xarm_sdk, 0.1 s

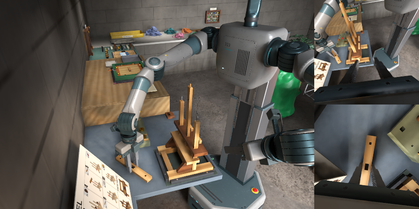R 759 -26 13, 0 0 -100, -97 -24 0, 31. L 532 334 267, -27 -70 -66, -94 35 0, 60. Base. Camera 1054 623 759, -49 -71 -50, -81 58 -3
right.set_servo_cartesian([759.1, -26.3, 13.3, -180.0, -0.2, -76.1])
right.set_gripper_position(206)
left.set_servo_cartesian([531.8, 334.2, 267.4, 179.6, -48.8, -110.1])
left.set_gripper_position(396)
base.move(0.0, 0.0, 0.0)

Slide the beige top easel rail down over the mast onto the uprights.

right.set_servo_cartesian([759.0, -25.4, 15.4, -180.0, -0.2, -76.1])
right.set_gripper_position(140)
left.set_servo_cartesian([531.7, 334.1, 267.5, 179.6, -48.8, -110.1])
base.move(-0.1, -0.1, 0.0)
